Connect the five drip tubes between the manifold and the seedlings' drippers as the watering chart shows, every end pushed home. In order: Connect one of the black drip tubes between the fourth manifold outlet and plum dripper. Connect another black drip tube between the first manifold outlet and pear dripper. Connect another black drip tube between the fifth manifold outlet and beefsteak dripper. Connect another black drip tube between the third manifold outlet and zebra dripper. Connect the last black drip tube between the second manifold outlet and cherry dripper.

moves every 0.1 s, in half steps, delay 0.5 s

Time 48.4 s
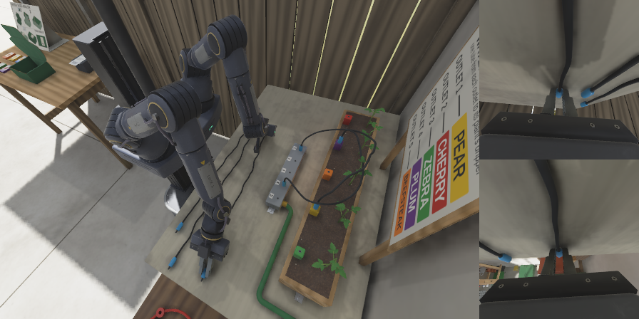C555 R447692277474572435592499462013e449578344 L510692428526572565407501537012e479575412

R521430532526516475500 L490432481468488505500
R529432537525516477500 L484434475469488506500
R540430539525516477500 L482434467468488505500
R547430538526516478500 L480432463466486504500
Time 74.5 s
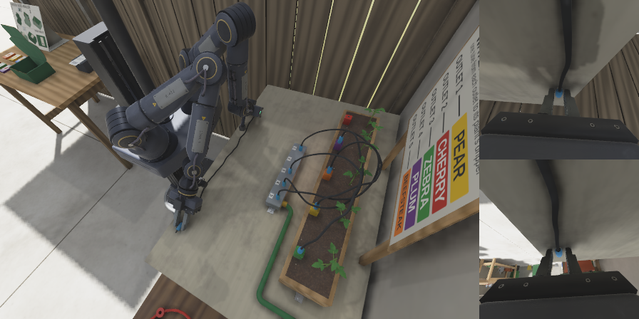C555 R421693315467570437588500453021e464595400 L499693459534570562412500548013e485574419

R501482507506504494500 L500484500492496502500
R504464509510506490500 L499466502485494503500
R506450513513508485500 L497450501479492504500
R510438519518512480500 L498438499475490504500
R515430527522514478500 L499430497469486506500
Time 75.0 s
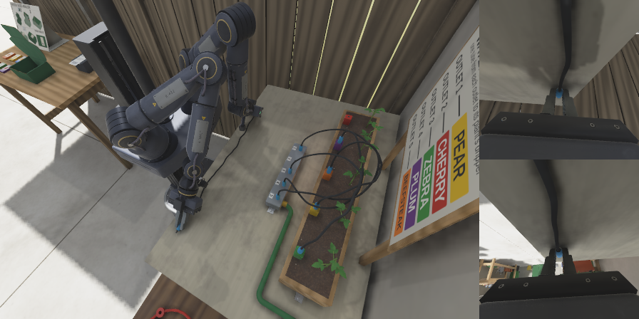C555 R421693315466571438588500453013e463594399 L499693458534571562412500548013e485573420

R523428536523514476500e347360438 L499428497467486506500
R535428543524514474500e337388451 L499430497467486506500
R551430548523514476500 L498434499468486505500
R568432550523516476500 L500434496468484505500
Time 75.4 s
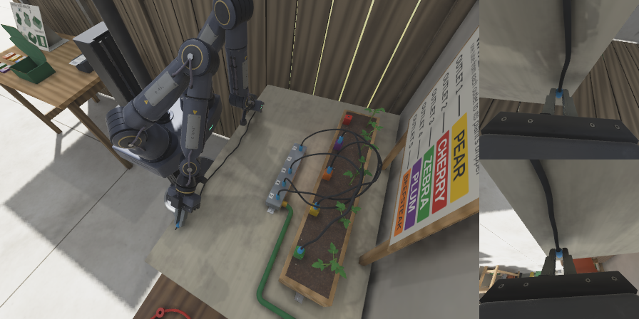C555 R422685317470578446586497448013e452571390 L500685458529578555410503543013e482559438

R583434547522516478500 L500436496469486506500
R593438543522514478500 L500440496471486507500
R596440538522512478500 L502442497471486507500
R600438539522514478500 L504440493469486506500
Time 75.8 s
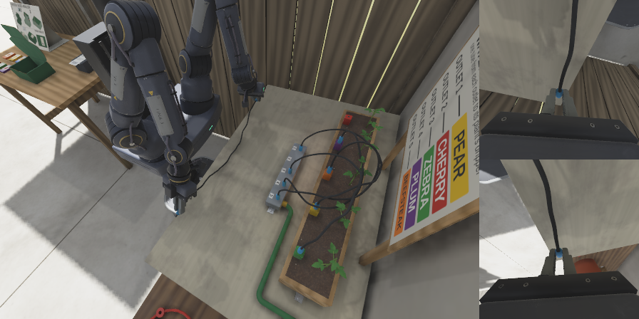C555 R428670325481591462579492439013e419546379 L500671458521591537406508533013e468547470

R598440538522514478500 L514442487470486504500
R599440536520514477500e505502496 L526442483472486505500
R600438534520514477500e512502500 L544440475472486505500
R599440536520514477500e519504499 L558442466472486505500
